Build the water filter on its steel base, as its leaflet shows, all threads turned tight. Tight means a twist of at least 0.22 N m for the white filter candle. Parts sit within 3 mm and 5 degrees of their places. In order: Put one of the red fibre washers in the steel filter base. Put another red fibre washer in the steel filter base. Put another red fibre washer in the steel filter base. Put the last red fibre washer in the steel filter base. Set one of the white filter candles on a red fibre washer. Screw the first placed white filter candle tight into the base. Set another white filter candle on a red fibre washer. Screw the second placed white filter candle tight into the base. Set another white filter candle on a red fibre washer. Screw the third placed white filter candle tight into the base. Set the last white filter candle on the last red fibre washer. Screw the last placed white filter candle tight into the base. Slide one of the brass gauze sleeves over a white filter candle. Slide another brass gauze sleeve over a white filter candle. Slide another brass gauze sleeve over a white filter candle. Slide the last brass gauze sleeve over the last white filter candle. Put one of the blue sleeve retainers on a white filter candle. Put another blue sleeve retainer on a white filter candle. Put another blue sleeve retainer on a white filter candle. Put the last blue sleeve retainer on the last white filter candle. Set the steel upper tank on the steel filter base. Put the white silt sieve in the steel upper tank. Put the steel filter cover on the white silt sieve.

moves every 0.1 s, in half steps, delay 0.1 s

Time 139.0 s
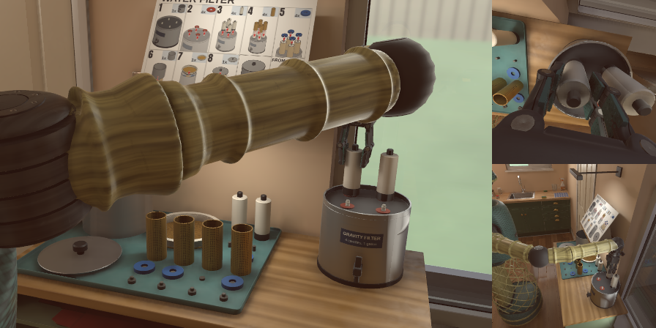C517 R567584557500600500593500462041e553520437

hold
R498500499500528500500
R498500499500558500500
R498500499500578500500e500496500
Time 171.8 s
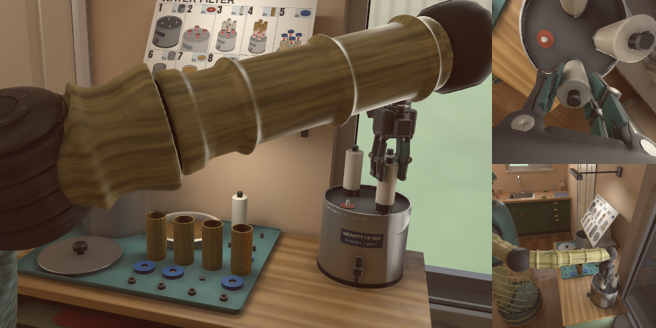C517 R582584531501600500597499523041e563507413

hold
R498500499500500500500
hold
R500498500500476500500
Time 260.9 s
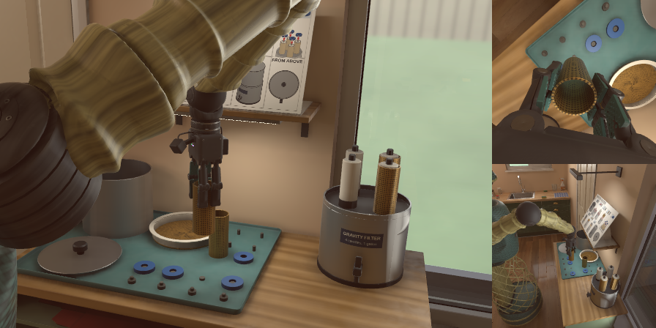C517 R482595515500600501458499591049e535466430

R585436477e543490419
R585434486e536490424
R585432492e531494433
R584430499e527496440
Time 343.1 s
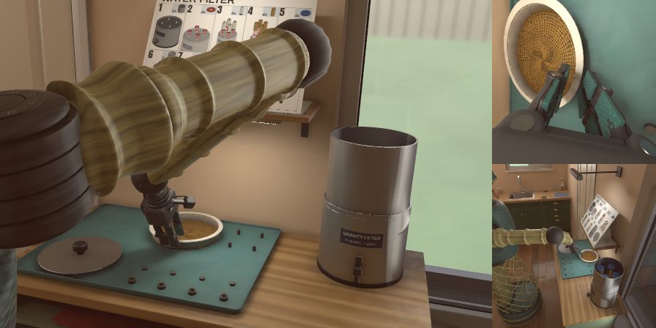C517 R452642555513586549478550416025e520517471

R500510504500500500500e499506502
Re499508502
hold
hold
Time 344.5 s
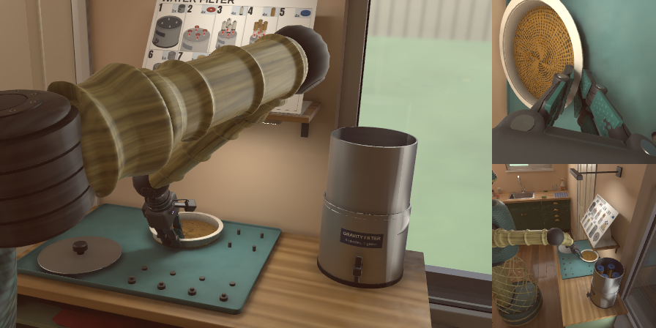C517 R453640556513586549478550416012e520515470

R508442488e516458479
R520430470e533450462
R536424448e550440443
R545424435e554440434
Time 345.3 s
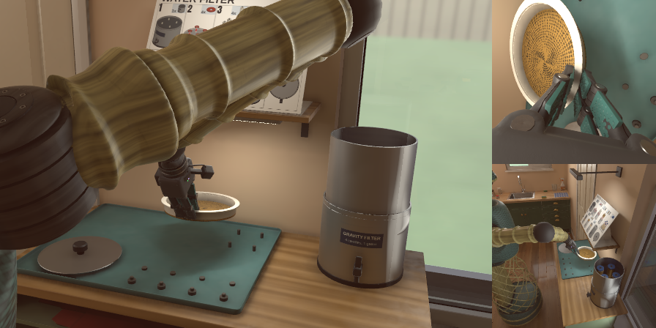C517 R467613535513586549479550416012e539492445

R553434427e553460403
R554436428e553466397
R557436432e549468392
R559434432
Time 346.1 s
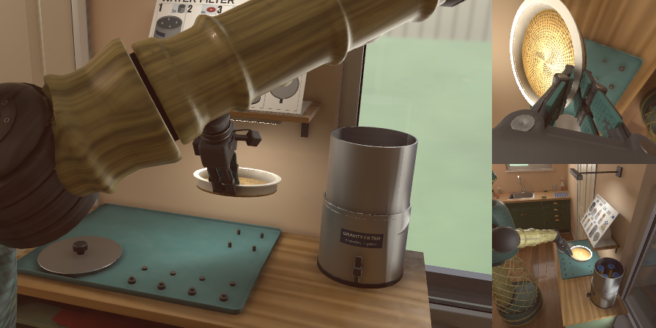C517 R494582504512586550480551416012e559480394

R571436444
R572432447
R571432449e526546374
R574436452e525562382
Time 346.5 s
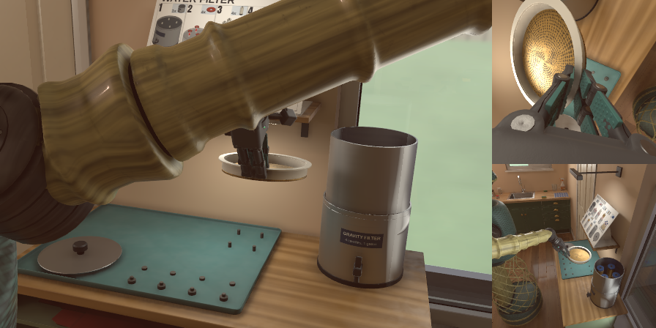C517 R508570493512586549480551416012e566486365

R579436457e519566390
R583436463e518580403
R584436470503502499500e517600424
R590440481e513592447
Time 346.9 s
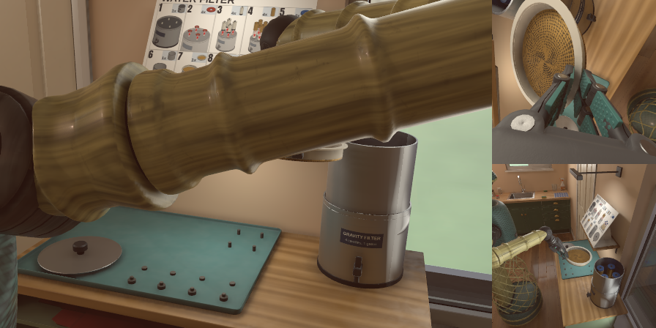C517 R525556484512586550480551416012e569505344

R594444496e506554468
R594452521e500508496
R588460544499502497500e499474517
R574476569
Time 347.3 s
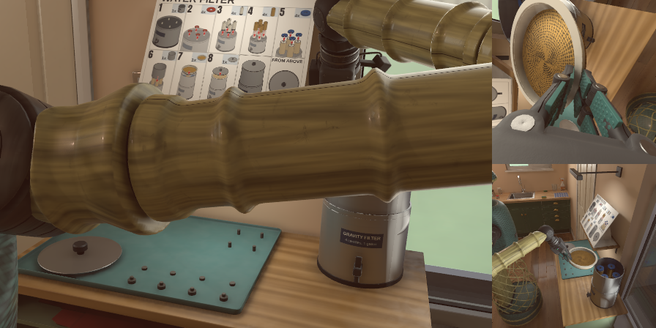C517 R546545485512586550480551417012e570508342

R562488585501502498500
R553500596
R548506598503502497500
R547512596
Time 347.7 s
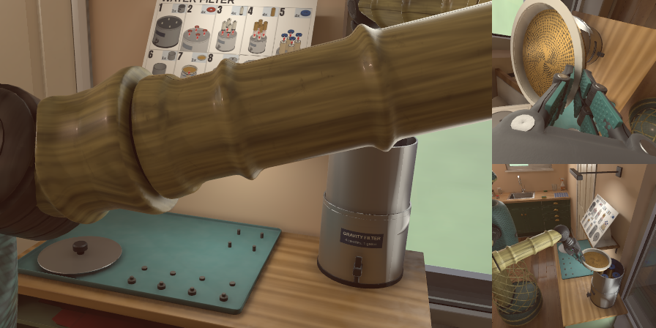C517 R559543504512587549479550416012e568494359

R545516590503502499500
R531516567
R517514541
R508508517
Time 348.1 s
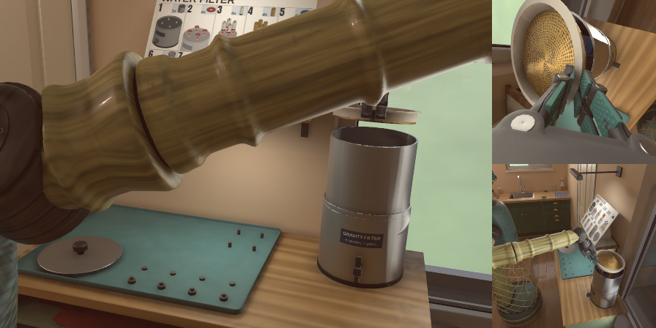C517 R568547521512586549478550416012e566488373

hold
hold
hold
hold
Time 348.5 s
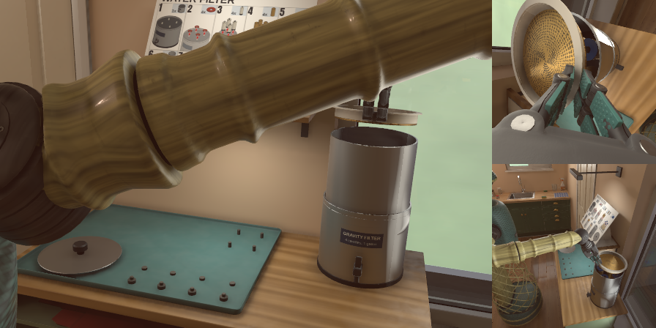C517 R568548522513586549478551417012e566488374

hold
R496496498503500499500
hold
hold
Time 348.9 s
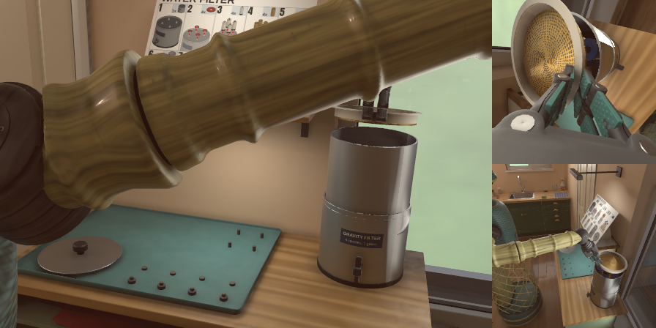C517 R568547522513586550479552417012e566488373

hold
R497506497497500501500
R496516494
R498520495497500501500
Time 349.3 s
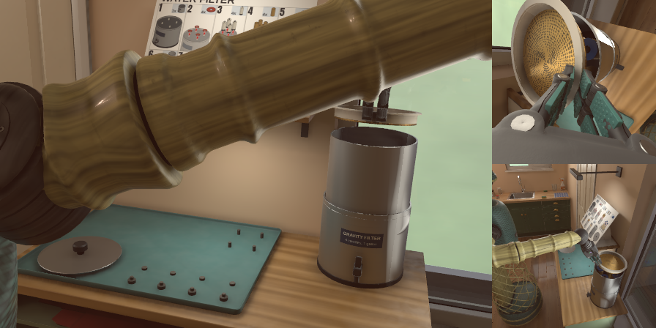C517 R568549522513586549478550416012e566488373

R500522496
R498522499
R497522501500500500500
R498520504
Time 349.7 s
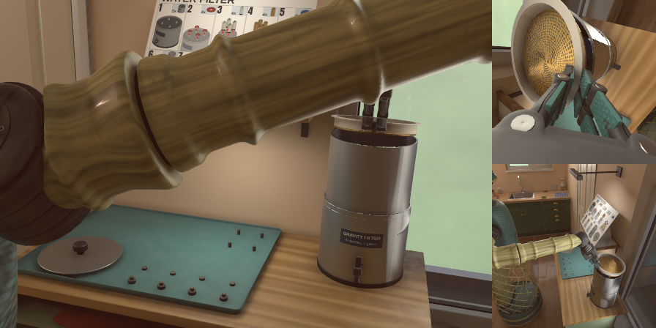C517 R568554521512587548478549416012e567489374

R500520504500500500500e502510510
R498520504497500501500e501508512
R499520502493500501500e498500519
R499514502480500504500e492488536
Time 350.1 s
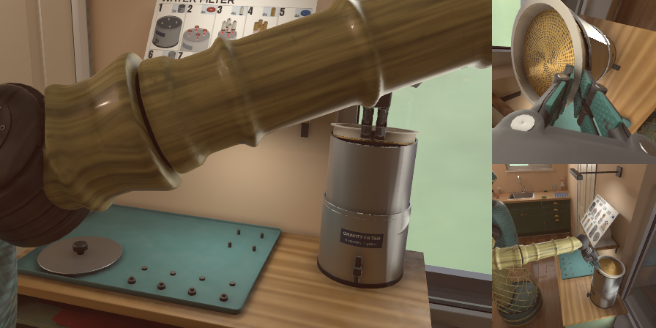C517 R568559522512588546478547415012e567490376

R499510502470500508500
R498506504465500509500
R497504503465500509500
R497504501465500509500
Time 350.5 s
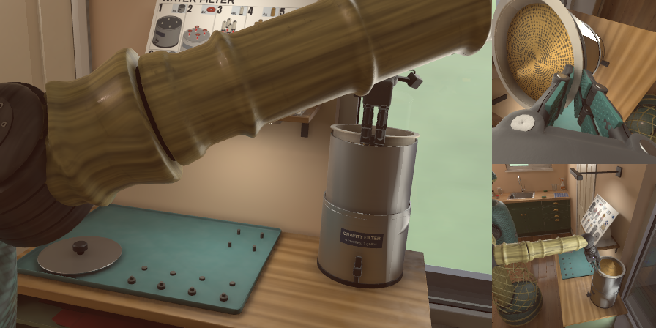C517 R568560522506597525476526407013e563486388

R499506502465500509500
R499506502468500508500
R497504501473500507500
R497502501485500504500
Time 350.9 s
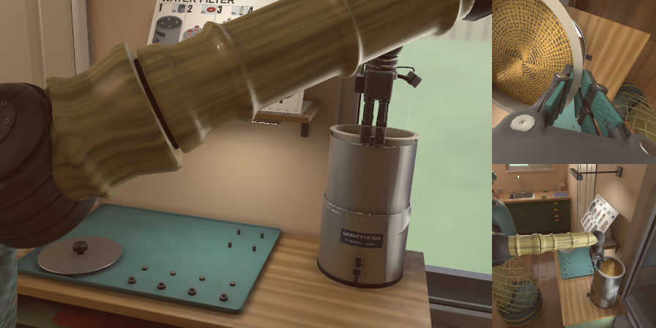C517 R568561522501600505475505403013e559483401

R497502501493500501500
R498500499
hold
hold
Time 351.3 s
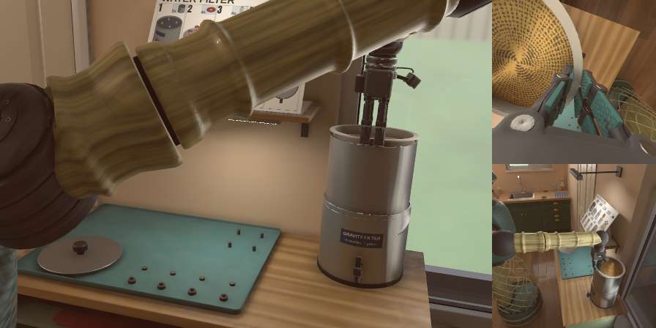C517 R568562522500600501474501403013e558483403

R498502499
R499506497
R499508497
R499508497e504510502
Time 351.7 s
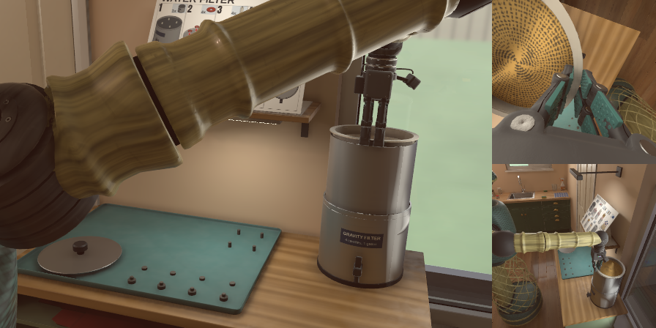C517 R568563522500600501474501403013e559483403

R498510499
R498512499
R498510499
R498510499
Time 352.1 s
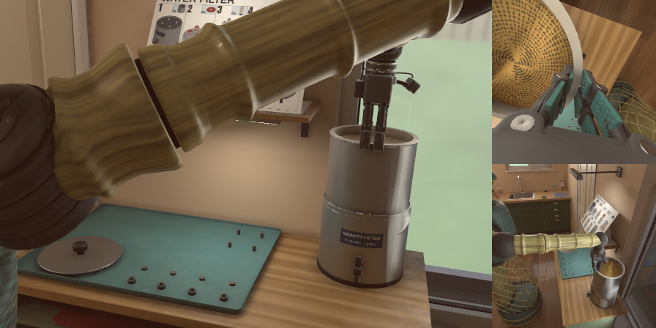C517 R568565521500600501474501403013e559485403

R498498499500500500500
hold
hold
hold
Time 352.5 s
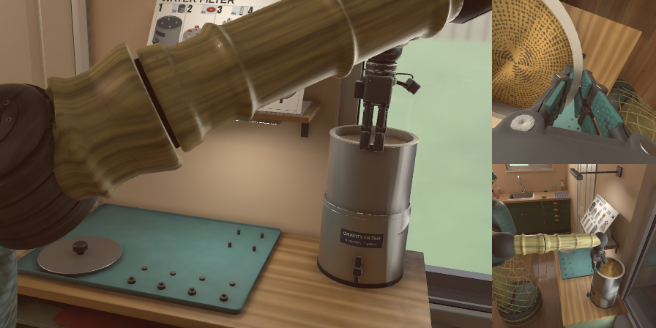C517 R568565521500600502475502403013e559485402

hold
hold
R499498497496500500500
R498498495
R498500495495500502500
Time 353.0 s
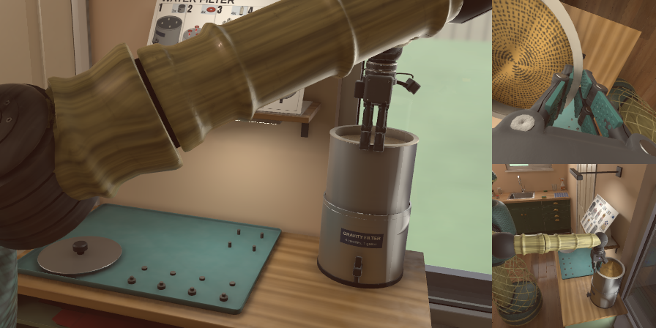C517 R568565521500600501474501403013e559484402

hold
hold
R497500501497500501515
hold
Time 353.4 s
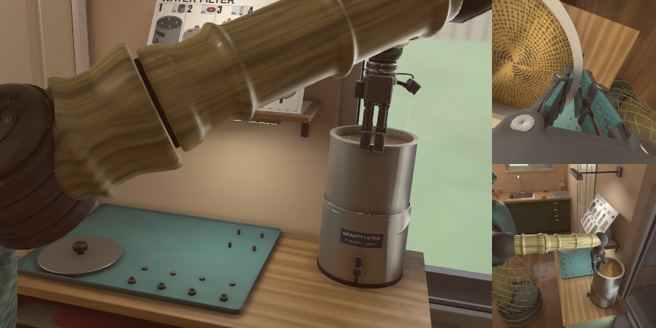C517 R568565521499600500475499403020e559485403

hold
R500500500498500499500
R498496499
R496484500
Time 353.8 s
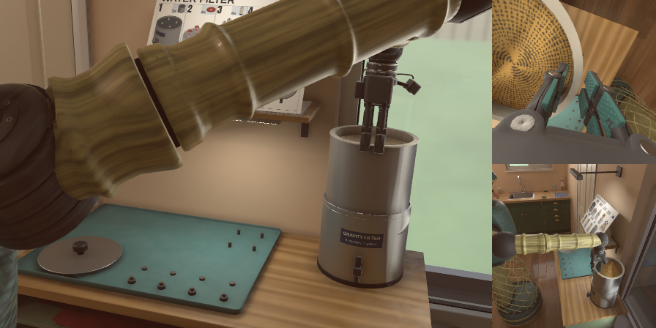C517 R568565521499600499475498403029e559484403

R487470501
R459464499
R427466497e492478494
R405478497e491478496
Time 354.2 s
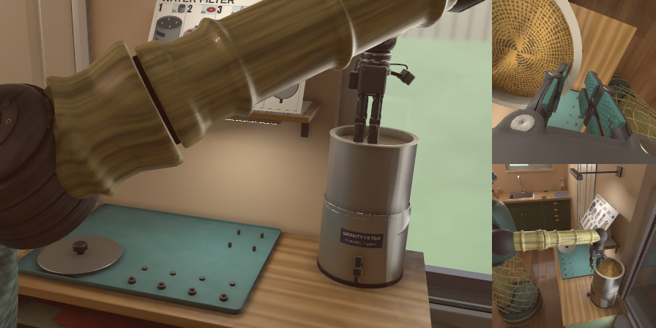C517 R557558520500600499475499403029e557480402

R393490498e488478501
R390504501
R393514504
R395524505e482486525
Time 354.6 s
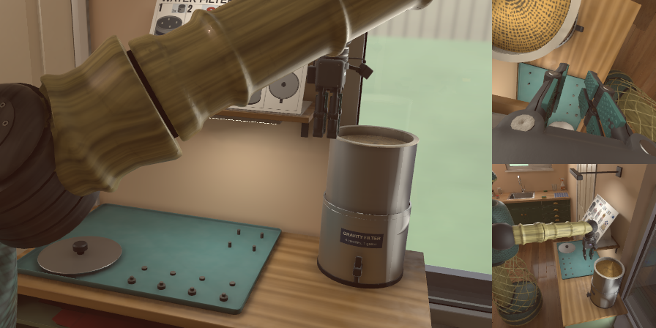C517 R537559520500600499475499403029e554475405

R394532507502500501500e484492530
R397540508e481494537
R401544510501500503505e478494545
R402548513e475498550
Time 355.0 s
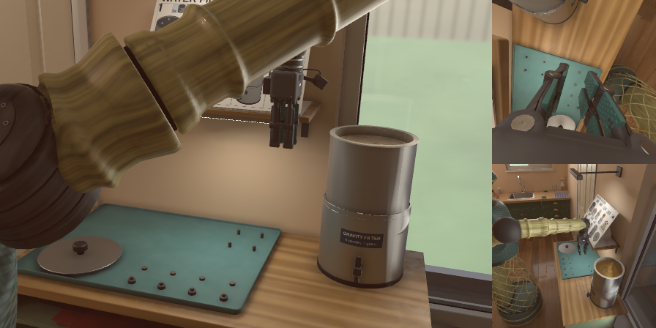C517 R512568522500600499475499403033e549473413

R402550513502500501510e473498554
R405552512e470500557
R407552513500500500505e467502559
R406554514e464508565
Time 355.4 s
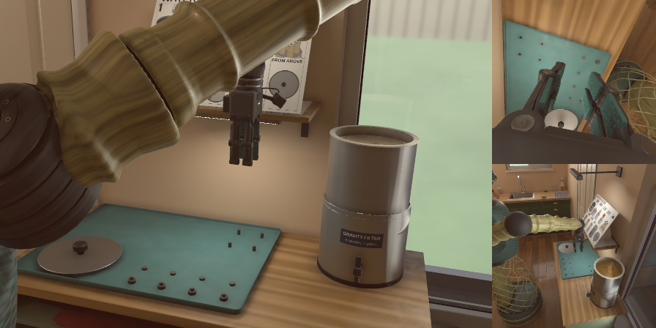C517 R493579525500600500474500403044e542473426

R406554514502500501505e462508564
R406554514e457508566
R407552513502500501505e452510566
R406552514e448510566
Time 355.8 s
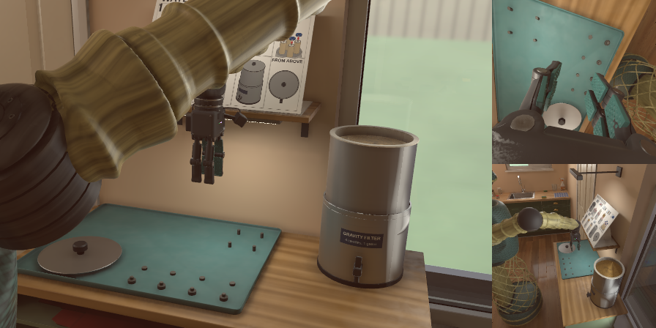C517 R473591528500600500474500403055e532474441

R406552514499500502505e445514569
R403550515e443516568
R403548515e439520567
R405546516e436520563
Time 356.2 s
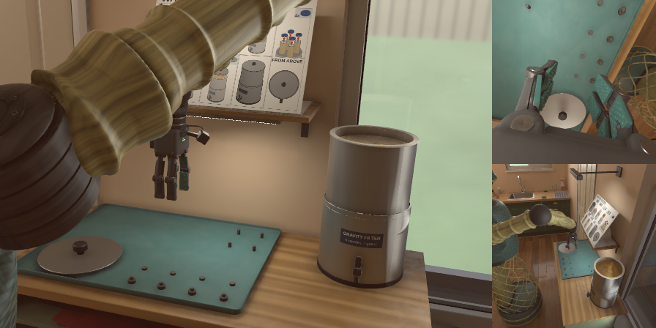C517 R449603532500600499474499403060e519478457

R403548515e433522562
R403546515e429524560
R403544515503500499503e428526557
R402542517e425528554
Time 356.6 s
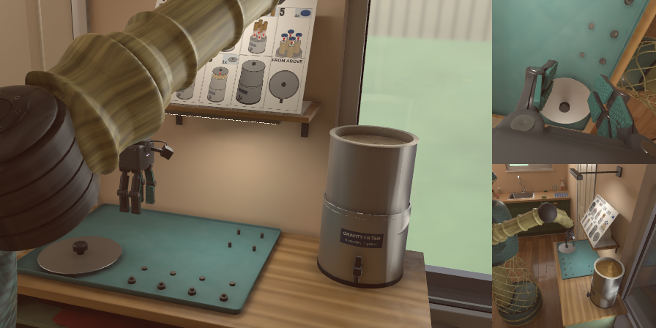C517 R430612535500600500474500403063e503483470

R401544515500500500500e423534553
R403544515e420534550
R405546516e422538546
R409552516
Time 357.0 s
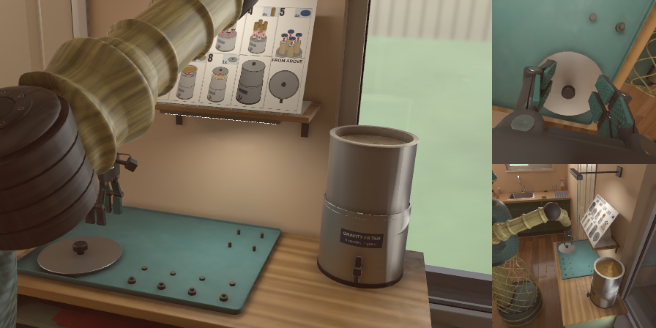C517 R409623538501600499474499403063e485491482

R419554514
R446546508
R472534505
R491518500
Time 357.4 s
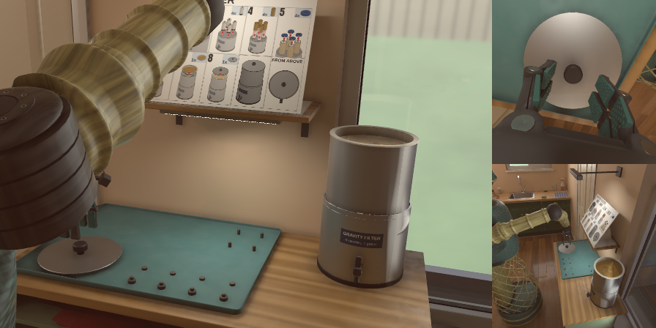C517 R396633540501600499474500403063e473499488

hold
hold
hold
hold
hold
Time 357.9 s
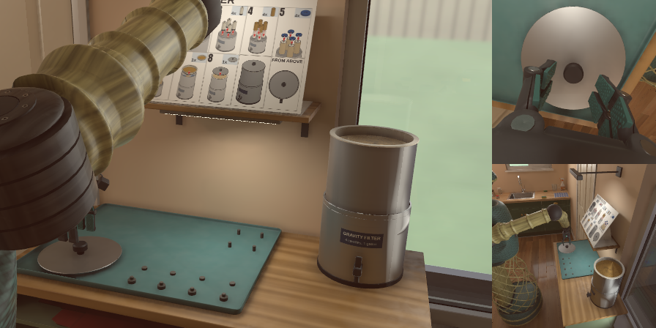C517 R396634540500600500474500403063e473499488

R502500501
R504500502e509506500
hold
hold
hold
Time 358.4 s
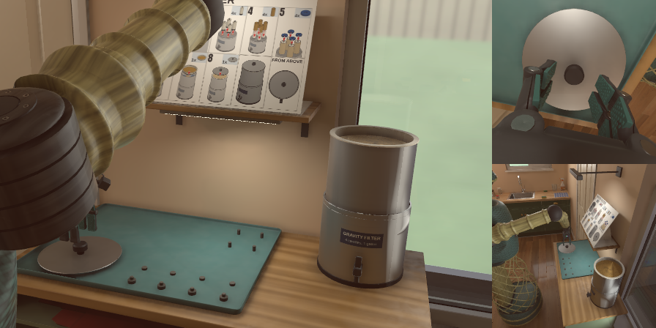C517 R397634541500600500474500403063e474500488

hold
R500510500
R501520498
R501534498
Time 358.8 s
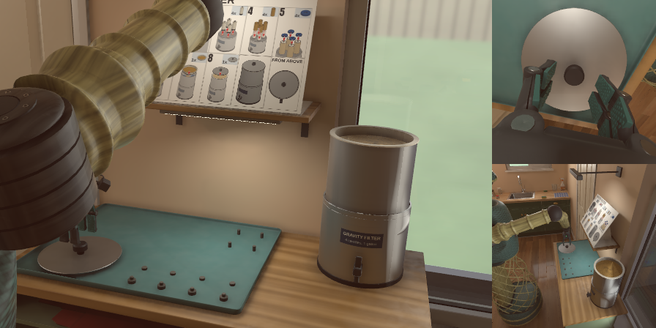C517 R397637540500600500474500403063e473501488

R500540500
R500536500
R500524500
hold
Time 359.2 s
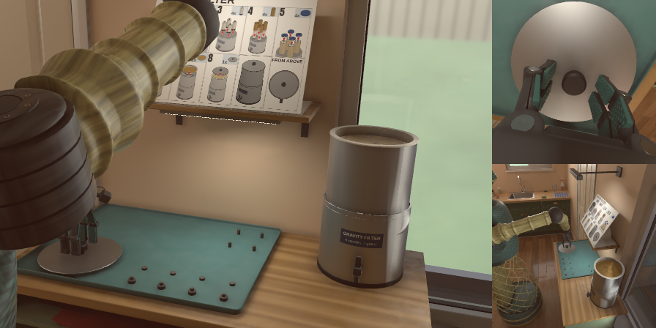C517 R397644540500600500474500403063e471506490

R500502500
R500500500500500500482
hold
R500502500
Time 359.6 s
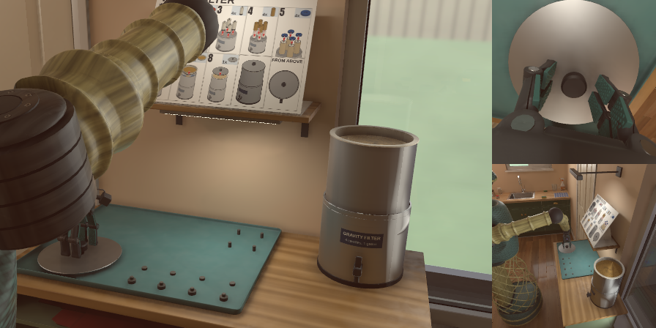C517 R397644541500600500474500403049e471506490

Re504504500
hold
hold
R500498500500500500475
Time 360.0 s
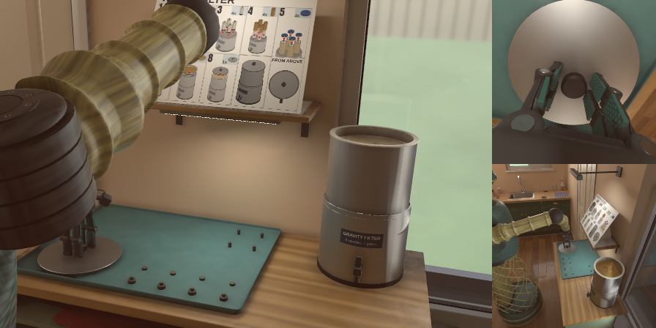C517 R397644541500600500474500403045e472507490

hold
hold
hold
hold
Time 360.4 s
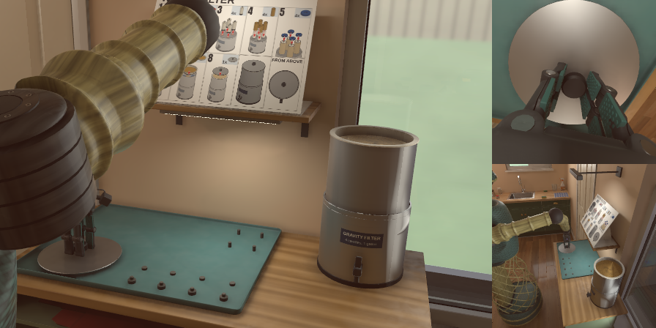C517 R397644541500600500474500403033e472507490

hold
R500484500
R503466499
R523446493e530460483
R547436484e552450473
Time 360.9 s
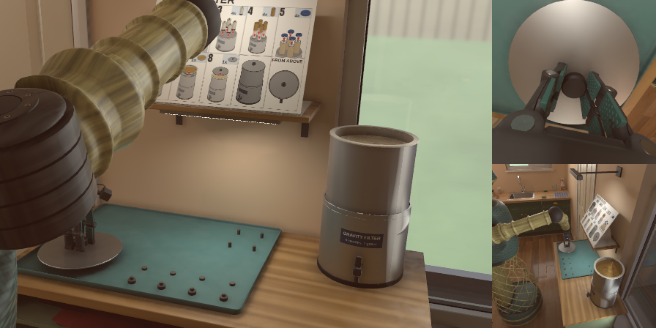C517 R400636540500600500474500403033e474501488

R571432479e569444463
R584436474e579446457
R591442473e583452452
R594444472e581452447
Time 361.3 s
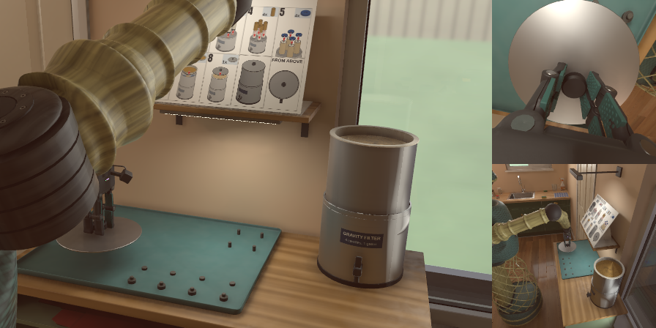C517 R419622534500600500475500403033e491489479

R595446470e580456444
R595448470500498500500e580460440
R595448470e580464435
R595448469e574466433
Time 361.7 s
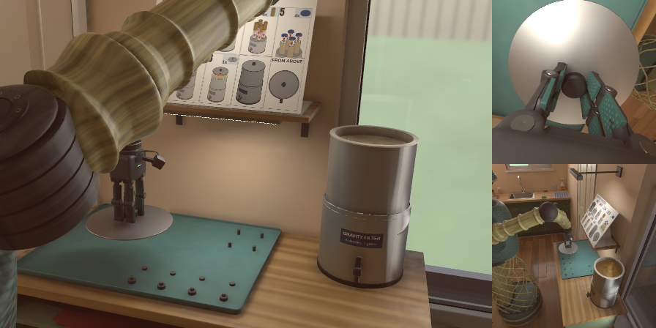C517 R437612528500600501475501403033e508480465

R594446468e574468428
R592446467e573472426
R594446468e568476423
R594448466e565478420
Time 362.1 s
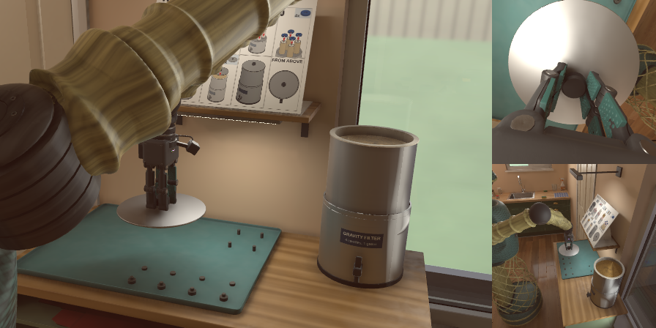C517 R460599520500600501475500403033e524474449

R593448465e564482417
R590446466e560484415
R592444467e557488412
R593446463e551490411
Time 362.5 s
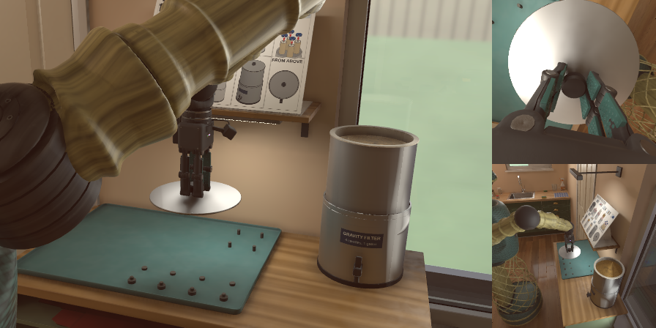C517 R477589514500600501475501403033e538470429

R592446462e549494410
R591446464e548498410
R591444464e543500410
R591444464e538504412
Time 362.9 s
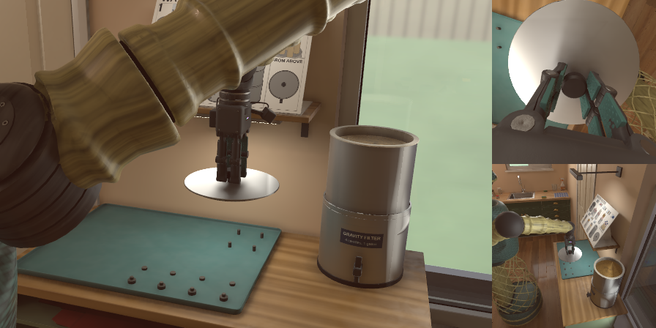C517 R497578506499600501475500403033e549470409

R592446467e534506415
R593446470e529510421
R595446475e527512426
R595446479e523514436
